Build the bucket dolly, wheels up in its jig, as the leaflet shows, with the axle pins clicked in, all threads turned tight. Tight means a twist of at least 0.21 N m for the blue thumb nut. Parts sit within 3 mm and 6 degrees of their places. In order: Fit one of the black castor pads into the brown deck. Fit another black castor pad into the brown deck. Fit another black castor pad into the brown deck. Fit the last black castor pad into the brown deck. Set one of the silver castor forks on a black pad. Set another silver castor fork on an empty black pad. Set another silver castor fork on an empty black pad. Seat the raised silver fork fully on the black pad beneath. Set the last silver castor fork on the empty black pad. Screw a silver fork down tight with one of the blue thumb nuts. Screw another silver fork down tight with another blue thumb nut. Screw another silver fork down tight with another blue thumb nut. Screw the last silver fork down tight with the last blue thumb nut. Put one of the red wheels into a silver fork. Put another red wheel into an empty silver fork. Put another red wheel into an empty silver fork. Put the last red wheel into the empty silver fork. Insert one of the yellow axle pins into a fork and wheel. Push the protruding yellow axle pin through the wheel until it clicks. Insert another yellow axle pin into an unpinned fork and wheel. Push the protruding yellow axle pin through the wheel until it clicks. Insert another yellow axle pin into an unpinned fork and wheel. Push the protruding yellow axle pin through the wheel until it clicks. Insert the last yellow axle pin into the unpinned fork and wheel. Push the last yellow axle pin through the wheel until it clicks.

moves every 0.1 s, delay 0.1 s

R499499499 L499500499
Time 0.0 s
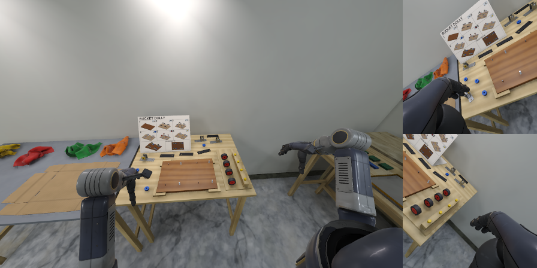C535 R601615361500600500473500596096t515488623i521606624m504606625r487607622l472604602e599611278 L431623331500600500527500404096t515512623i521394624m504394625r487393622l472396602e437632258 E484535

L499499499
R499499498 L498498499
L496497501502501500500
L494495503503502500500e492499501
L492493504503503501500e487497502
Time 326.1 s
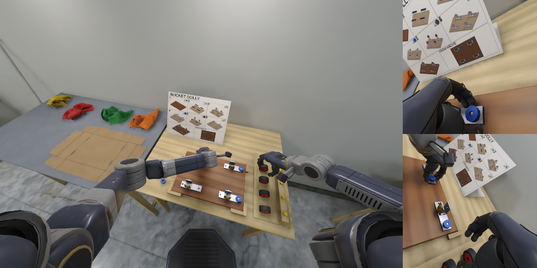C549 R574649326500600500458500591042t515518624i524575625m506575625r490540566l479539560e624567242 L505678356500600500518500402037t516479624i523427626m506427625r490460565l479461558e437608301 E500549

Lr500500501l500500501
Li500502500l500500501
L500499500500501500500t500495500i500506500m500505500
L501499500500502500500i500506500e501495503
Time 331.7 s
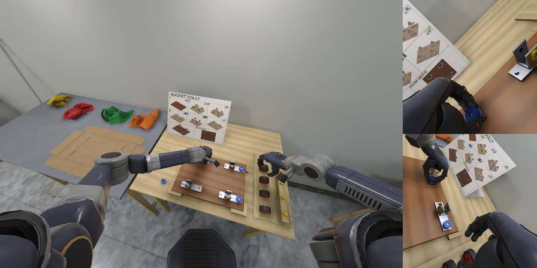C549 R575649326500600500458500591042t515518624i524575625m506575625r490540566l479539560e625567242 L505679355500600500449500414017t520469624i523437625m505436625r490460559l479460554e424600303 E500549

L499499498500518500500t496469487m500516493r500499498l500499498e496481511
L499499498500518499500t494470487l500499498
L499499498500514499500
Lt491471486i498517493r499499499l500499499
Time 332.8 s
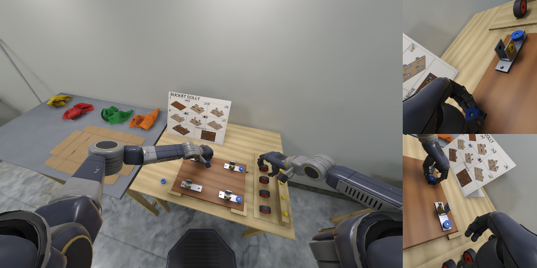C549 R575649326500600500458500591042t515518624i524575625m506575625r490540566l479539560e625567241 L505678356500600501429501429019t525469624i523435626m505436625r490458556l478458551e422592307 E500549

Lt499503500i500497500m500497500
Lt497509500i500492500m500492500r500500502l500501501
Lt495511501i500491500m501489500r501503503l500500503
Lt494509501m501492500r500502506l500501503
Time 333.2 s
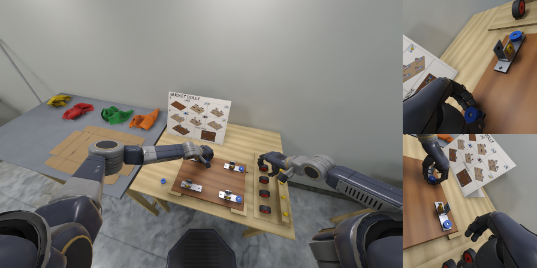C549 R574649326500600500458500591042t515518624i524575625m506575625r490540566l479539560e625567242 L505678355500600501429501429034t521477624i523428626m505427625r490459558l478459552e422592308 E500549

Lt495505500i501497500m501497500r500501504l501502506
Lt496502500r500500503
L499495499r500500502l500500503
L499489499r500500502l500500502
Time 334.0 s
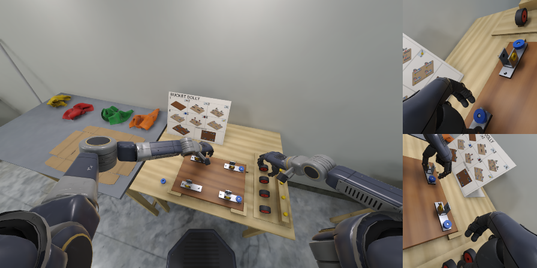C549 R574649326500600500458500591042t515518624i524575625m506575625r490540566l479539560e625567242 L502667354500600501431501428042t516482624i524425626m506424625r490460565l478461559e415587307 E500549

L456488479499491500500
L451494476499490500500e459503470
L451498476500489500500r500500501e461504466
L451500476500488500500e464505462
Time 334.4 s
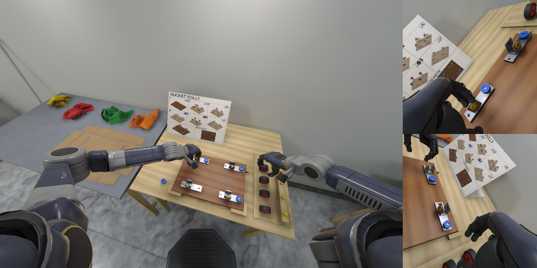C549 R575649326500600500458500591042t515518624i524575625m506575625r490540566l479539560e625567242 L482663345501600501443501418043t515482624i524425626m506424625r490460566l478461559e397588294 E500549

L451501476499488501500
L451502477499488501500
L452505477500488500500
L452509477500489500500
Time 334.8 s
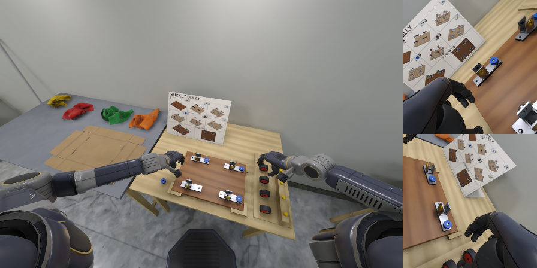C549 R575649326500600500458500591042t515518624i524575625m506575625r490540566l479539560e625567242 L461664335500600501459501409043t515482624i524425626m506424625r490460566l478461559e383591273 E500549

L457515479499490500500e485501458
L464523482499491500500e493505465
L475525488500493500500
L487522493500496501500
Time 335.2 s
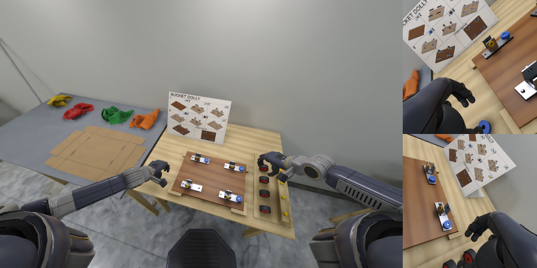C549 R575649326500600501458500591042t515518624i524575625m506575625r490540566l479539560e625567242 L445673328501600501472501404042t515482624i524425626m506424625r490460566l478461559e380594256 E500549

L495515497500498501500
L498506499500499500500
hold
hold
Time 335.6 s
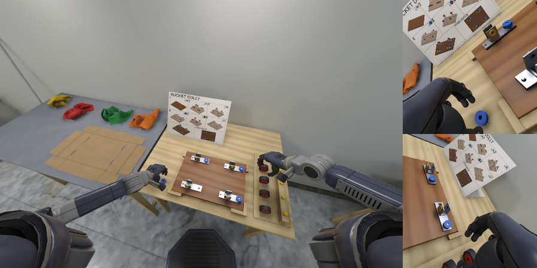C549 R575649326500600500458500591042t515518624i524575625m506575625r490540566l479539560e625567242 L444677327500600501474501404042t515482624i524425626m506424625r490460566l478461559e380596254 E500549

L500508498
L500516498
L500517499
L500513499
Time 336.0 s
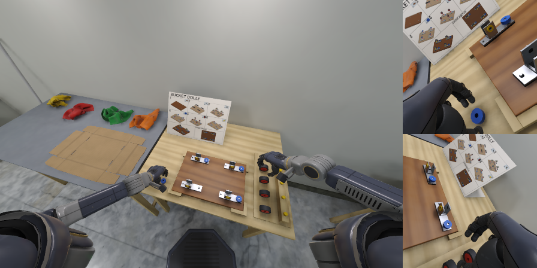C549 R575649326500600500458500591042t515518624i524575625m506575625r490540566l479539560e625567242 L444683327500600500474500404042t515482624i524425626m506424625r490460566l478461559e382600253 E500549

L500507499
hold
hold
L500500499t500496500i500505500m501504500
Lt500495500i500506500
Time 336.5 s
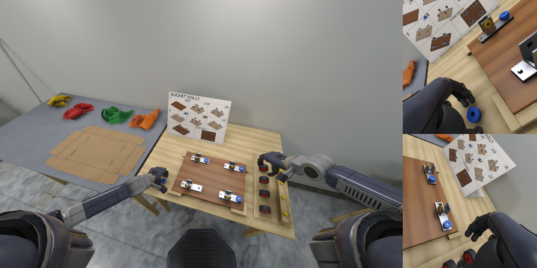C549 R575649326500600500458500591042t515518624i524575625m506575625r490540566l479539560e625567242 L444685327500600501474501404041t516481624i524426626m506425625r490460566l478461559e383601253 E500549

L500501499t499495500i500506500m500504500
Lt499496500i500506500m500505500
L500501500t500496500i500506500
Lt500496500i500506500m500505500
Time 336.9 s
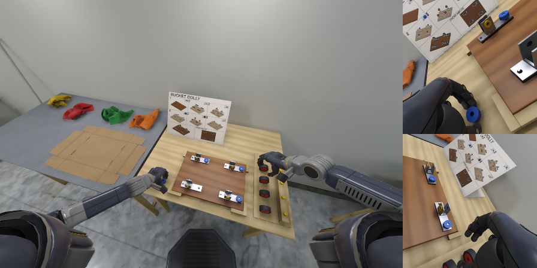C549 R575649326500600500458500591042t515518624i524575625m506575625r490540566l479539560e625567242 L444685327500600501474501404028t515475624i524434626m507431625r490460566l478461559e383601253 E500549

Lt500495500i500506500m500505500
Lt500501500i500501500
Lm500505500
Lt500500499m500505500
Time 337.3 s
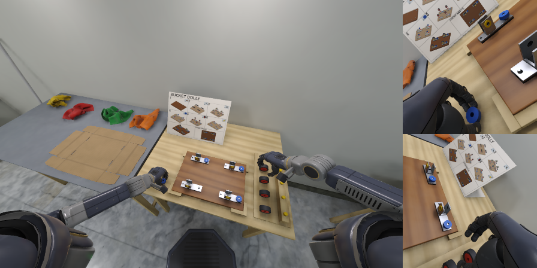C549 R575649326500600500458500591042t515518624i524575625m506575625r490540566l479539560e625567242 L444685327500600501474501404024t515476625i524436626m506437625r490460566l478461559e383601253 E500549

L499499499m500505500
L499492499t501493499i499504499m500501499
L501484498t501488498i499506498m500502498r500499498l501500498
L505474498t501485497i499507498m499504498r500500497
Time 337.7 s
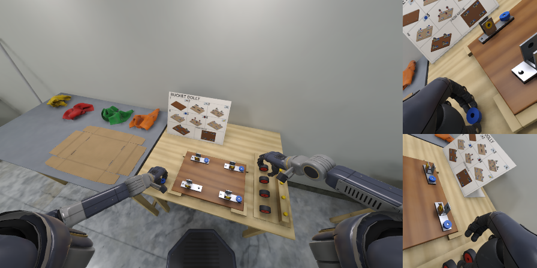C549 R575649326500600500458500591042t515518624i524575625m506575625r490540566l479539560e625567242 L444682327500600501474501404022t515474624i524437626m507438625r490460566l478461559e382600253 E500549

L509464497t501485496i499508497m499506497r500500497l501499497e492483509
L515456496t501485496i499509497m499507497r500500497e492482513
L519452495t502484496m500507497r500500497l500500498e496486514
L525452493499500500500t502482495i498510497m500507497r500500497l500500498
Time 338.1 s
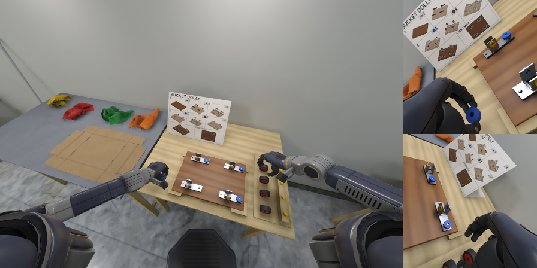C549 R575649326500600500458500591042t515518624i524575625m506575625r490540566l479539560e625567242 L450664325500600501474501404020t514473624i524438625m506439625r490460562l479460556e379593257 E500549

L532457492t503480494i498511497m500508497r500500497l500500498
L540469490t503479493i498512496m500509496r500499497l500499498
L548481489t503479494r500499497l500499498e526524535
L551495489l500499498e535529537
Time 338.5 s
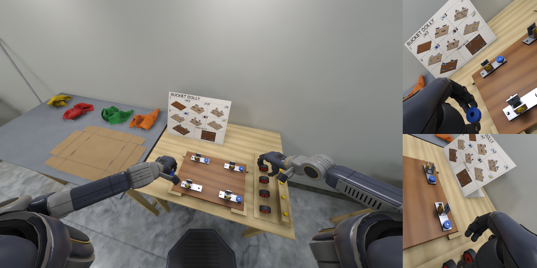C549 R575649326500600500458500591042t515518624i524575625m506575625r490540566l479539560e625567242 L467650322500600500474500404020t515473624i524438625m507439625r490459558l478459553e385598269 E500549

L551508489t502483495i498510497m499507497r500499498l500499498e541532531
L546522489t502486496i498509497m499506498e540531520
L539533490r500499499e536527510
L530538492t502484496r499498499e529522502
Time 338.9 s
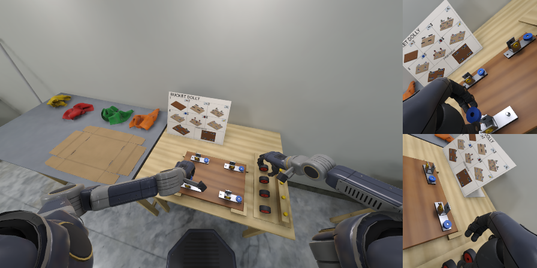C549 R574649326500600500458500591042t515518624i524575625m506575625r490540566l479539560e625567242 L487658317500600500474499403020t514473624i524438625m506439625r490458556l478458551e402611278 E500549

L522538494t502482495i498510497m500507497e522517498
L513531496t503480494i498511496m500508496e513511497
L505523498t503479494i498512496
L501512499
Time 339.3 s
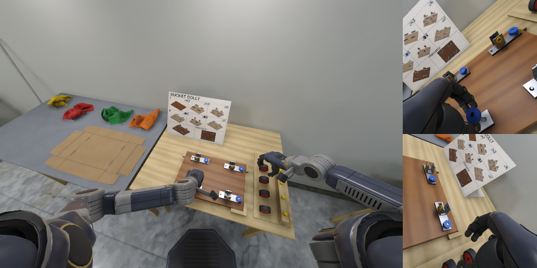C549 R574649326500600500458500591042t515518624i524575625m506575625r490540566l479539560e625567242 L494672316500600500474500404020t515473624i524438625m506439624r490457556l478458551e409616278 E500549

Lt502485496i498508497m500505498
hold
hold
L498500499
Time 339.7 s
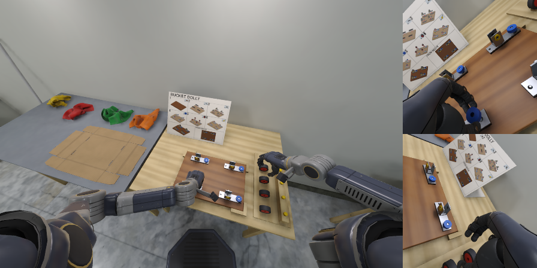C549 R575649326500600500458500591042t515518624i524575625m506575625r490540566l479539560e625567242 L494673316500600500474500404020t515473624i523438625m506439624r490457556l478458551e409617277 E500549

L497502498500500499500
L498503498
L499504499
L499506499
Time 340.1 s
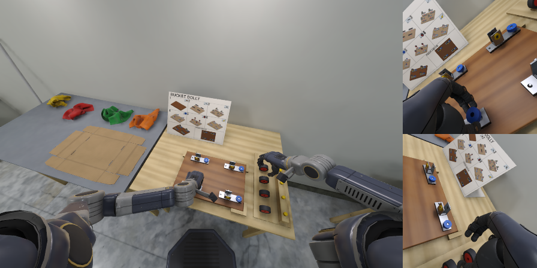C549 R575649326500600500458500591042t515518624i524575625m506575625r490540566l479539560e625567242 L494675316501600500474500404020t515473624i523438625m506439624r490457556l478458551e408617277 E500549

L499508499
L499506499
L500504499
hold
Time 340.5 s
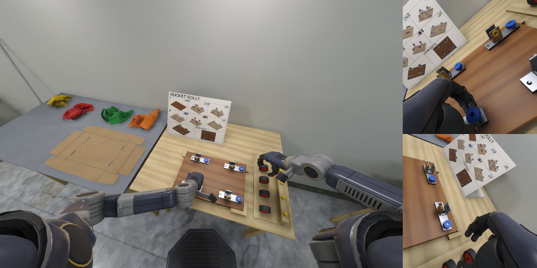C549 R575649326500600500458500591042t515518624i524575625m506575625r490540566l479539560e625567242 L494677316501600500474500404020t515473624i523438625m506439625r490457556l478458551e409617276 E500549

hold
Lt502483496i499510498m500506498
Lt502481495i499511497m499507497
Lt501485496i499509498m500506498
L500499499t501495499i499503499m500502499
Lt500501500i499499500m500499500
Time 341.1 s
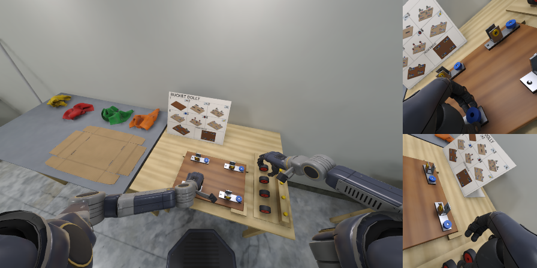C549 R575649326500600500458500591042t515518624i524575625m506575625r490540566l479539560e625567242 L494677316501600500474500404020t514473624i524438626m506439625r490457556l478458551e409617276 E500549

L500498499t500502500i500497500m500498500
L500498500501500501500t500503500i500496500m500497500
L500501504t501504500i500496500m500496500
L499504509t501508500i500490500m500489500r500502504l501502503
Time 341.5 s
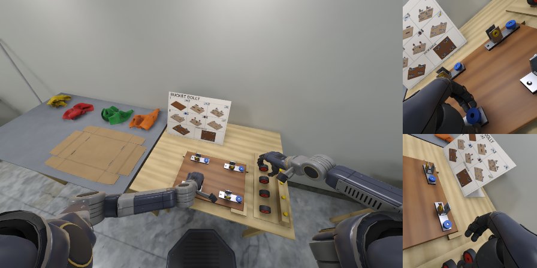C549 R575649326500600500458500591042t515518624i524575625m506575625r490540566l479539560e625567242 L494677316500600500474500404027t514477624i523434626m506436625r490457556l478458551e409617276 E500549

L494503513t501507500r500501504l500501503
L489501516t501504499m500493500r500502507l501502505
L492500518r500500504l500501503
L500499519t500496500r500500503
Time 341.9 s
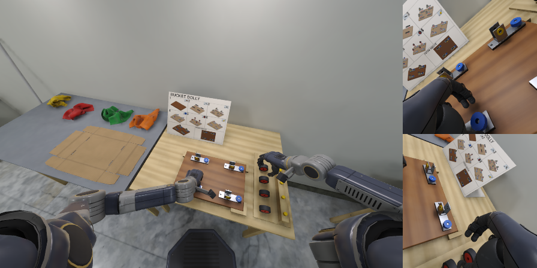C549 R575649326500600501458500591042t515518624i524575625m506575625r490540566l479539560e625567242 L492678322500600500474500404050t516490624i524425626m506425625r490459562l478460555e408616278 E500549

L511499514t500493500r500500502l500500502e512501511
L518499506t502491500r500500502e516503510
L519499495t506491500r500500502
L518500485t509493500l501500502
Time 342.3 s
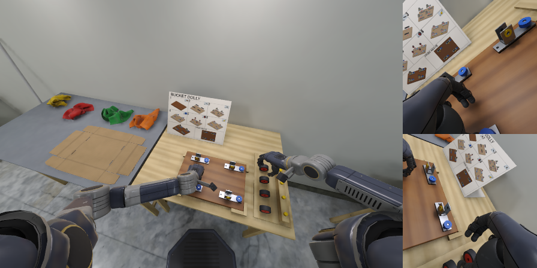C549 R575649326500600500458500591042t515518624i524575625m506575625r490540566l479539560e625567242 L496678327499600501473501404043t508483623i524425626m506425625r490459564l478461558e414617281 E500549

L510500478t510500501r500501501
L499501476t508507502r500501501
L488501482500499500500t503511502
L480501490t498512502
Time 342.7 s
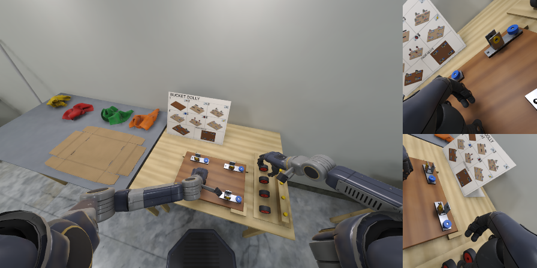C549 R574649326500600500458500591042t515518624i524575625m506575625r490540566l479539560e624567242 L498678320500600500474500404035t522475623i524425626m506425625r490460566l479461560e412618278 E500549

L479501502t496510501
L482501512t493508501
L490500518t492502500e496492509
L500499520t492496500
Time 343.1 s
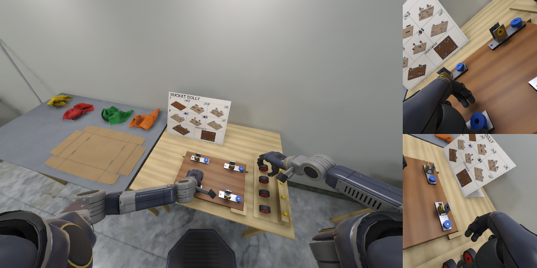C549 R574649326500600501458500591042t515518624i524575625m506575625r490540566l479539560e625567243 L492678322500600500474500403052t520492625i524425626m506425625r490460566l479461560e409615279 E500549

L510499515t494491499
L517499507t499489499
L519499496t503489499
L517499486t508492500
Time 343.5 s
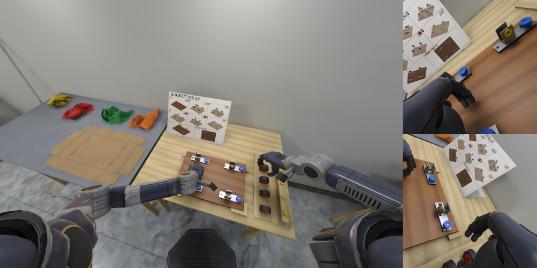C549 R575649326500600500458500591042t515518624i524575625m506575625r490540566l479539560e625567242 L496678327499600500474500403044t506484623i524425626m506425625r490460566l479461560e414617281 E500549

L510500479t510498501
L500501476t510505502
L489502480t507512503
L480502488t501515503e483493496
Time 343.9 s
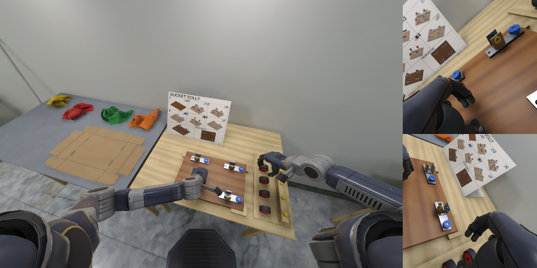C549 R574649326500600500458500591042t515518624i524575625m506575625r490540566l479539560e624567242 L498678320500600500474500403031t520471622i524425626m506425625r490460566l479461560e412618278 E500549

L478501501t496515502
L481501512t493511500
L490501518t492504500
L500500520t492497499
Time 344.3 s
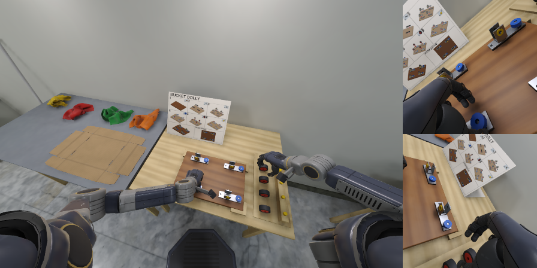C549 R574649326500600501458500591042t515518624i524575625m506575625r490540566l479539560e625567243 L492678322500600500474500403053t520493625i524425626m506425625r490460566l479461560e409615280 E500549

L510499515t494492500
L517499507t498488500
L519499496t503488500
L517499486t508490500
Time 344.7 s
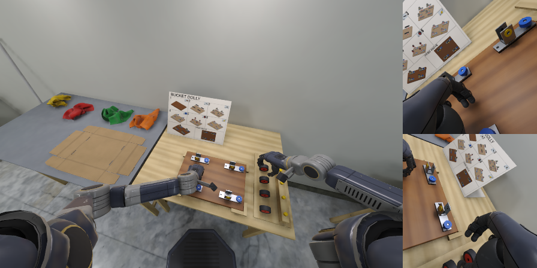C549 R575649326500600500458500591042t515518624i524575625m506575625r490540566l479539560e625567242 L496678327499600500474500403047t505486624i524425626m506425625r490460566l479461560e414616282 E500549

L510500479t511496501e505505497
L500501476t511504502
L490501480t508511502
L481502487t503517502
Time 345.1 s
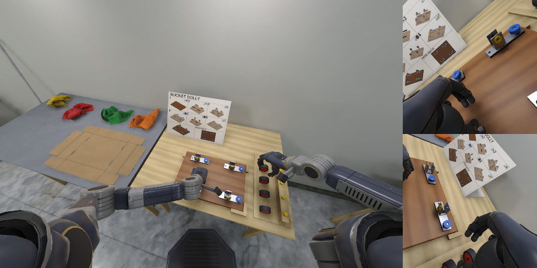C549 R574649326500600500458500591042t515518624i524575625m506575625r490540566l479539560e624567241 L498677320500600501474501404028t520468622i524425626m506425625r490460566l479461560e412617279 E500549

L478502500t496518502
L480501511t494516502
L488501519t493507501
L499500520t492499500
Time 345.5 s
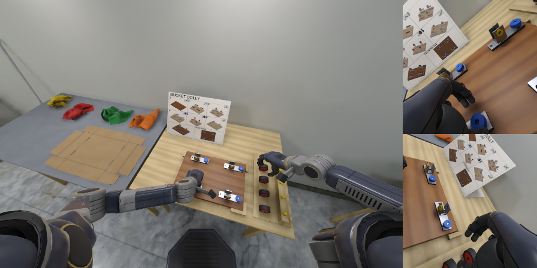C549 R574649326500600501458499591042t515518624i524575625m506575625r490540566l479539560e625567243 L492678322500600500474500403053t523493625i524425626m506425625r490460566l479461560e408615280 E500549

L510500515t492493500e512500511
L517500508t495487500e516502510
L519499497t502485500e516505505
L518499487t508485500
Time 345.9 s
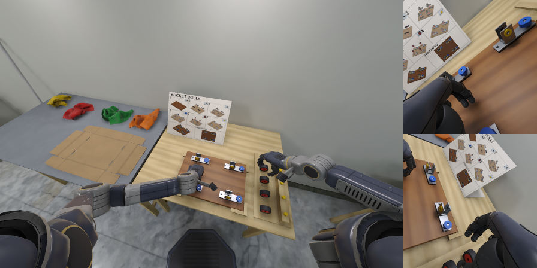C549 R575649326500600500458500591042t515518624i524575625m506575625r490540566l479539560e625567242 L496678327499600500474500403051t504491623i524425626m506425625r490460566l479461560e414616283 E500549

L511500479t512491500
L503500475
L493500478t512509503
L484501485t510518504
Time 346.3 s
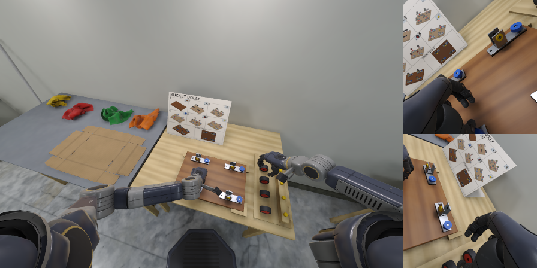C549 R574649326500600500458500591042t515518624i524575625m506575625r490540566l479539560e625567241 L498678321500600501474501404023t514463620i524425626m506425625r490460566l479461560e412617279 E500549

L481501495t506526506
L482501503t500534506
L490501509t495539506
L498502512t489542504e504496510
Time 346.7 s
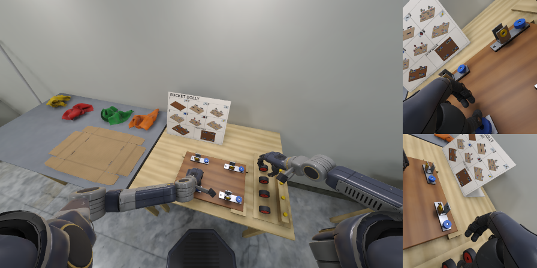C549 R574649326500600500458500591042t515518624i524575625m506575625r490540566l479539560e624567241 L492678323501600501475501403023t529463620i524425626m506425625r490460566l479461560e408615279 E500549

L507503508t488538502e511500512
L513505502t490533500e515504509
L516505491t488528499
L514506481t491523498
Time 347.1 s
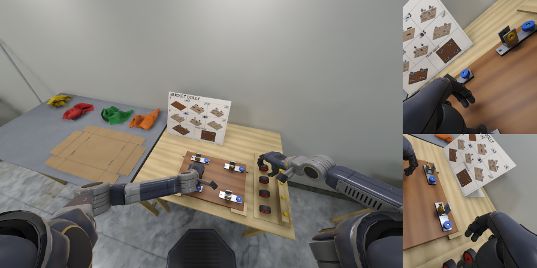C549 R574649326500600500458500591042t515518624i524575625m506575625r490540566l479539560e625567242 L496677328500600501475501403046t518485624i524425626m506425625r490460566l479461560e414615283 E500549

L506506475t493522498
L499506472
L497505477t500530499
Lt501537499
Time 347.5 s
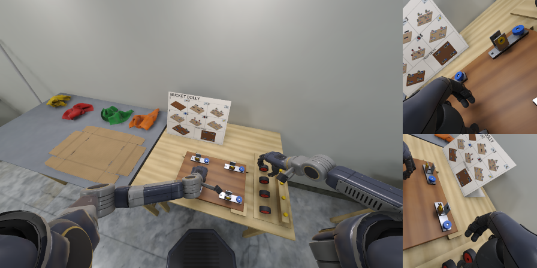C549 R574649325500600500458500591042t515518624i524575625m506575625r490540566l479539560e624567241 L499677322500600502474502403031t511471622i524425626m506425625r490460566l479461560e413617280 E500549

L498506487t502538500
Lt503537500
Lt503535500
L497508490t502533500
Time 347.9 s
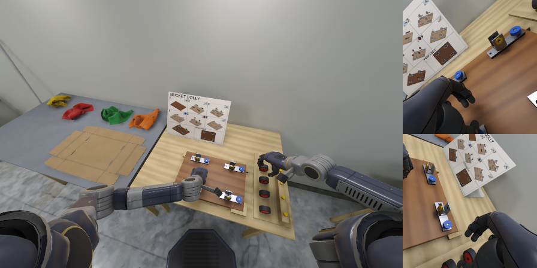C549 R574649326500600500458500591042t515518624i524575625m506575625r490540566l479539560e624567241 L499676321501600501474501403038t519478623i524425626m506425625r490460566l479461560e414617281 E500549

L491503496t498505500
L485500495t499484502
L482500501t498481502
L483500509t499486500
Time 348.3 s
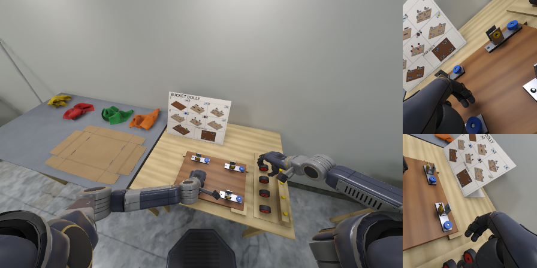C549 R575649326500600501458500591042t515518624i524575625m506575625r490540566l479539560e625567242 L495678319500600500474500403052t516492625i524425626m506425625r490460566l479461560e410616279 E500549

L491499514e494492507
L499499518t500494499
L509499514t500495500
L516499508t502494500
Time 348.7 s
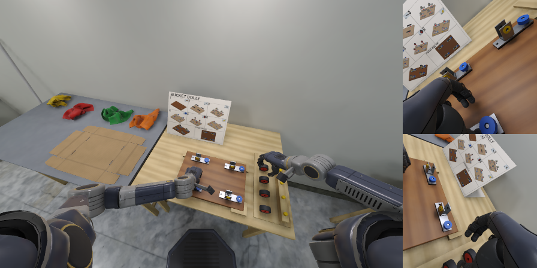C549 R575649326500600500458500591042t515518624i524575625m506575625r490540566l479539560e625567242 L492678326500600500474500403044t514483624i524425626m506425625r490460566l479461560e410614283 E500549

L518500498
L516500489
L508500483t503502500
L500500478t503505501e498502494
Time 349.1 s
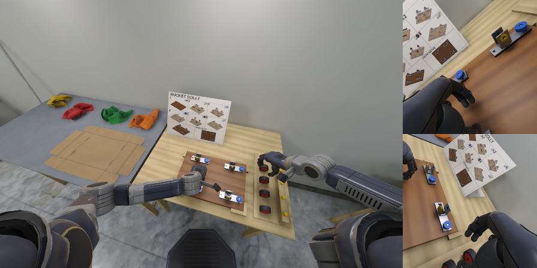C549 R574649326500600500458500591042t515518624i524575625m506575625r490540566l479539560e625567242 L499678325500600500474500403034t514474624i524425626m506425625r490460566l479461560e415617282 E500549

L491501481t502509501
L482501487t498514502
L477501497t493516502
L477501508t490517502
